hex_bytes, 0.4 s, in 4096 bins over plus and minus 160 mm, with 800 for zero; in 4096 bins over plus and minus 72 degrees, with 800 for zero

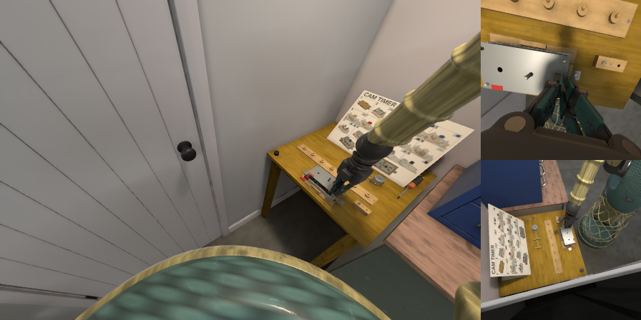R 398 543 366, 0 100 1, 42 1 -91, 8. Camera 1414, 0 72 70, 100 0 0

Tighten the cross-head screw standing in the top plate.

7B988C7FB7F2804D53ED8
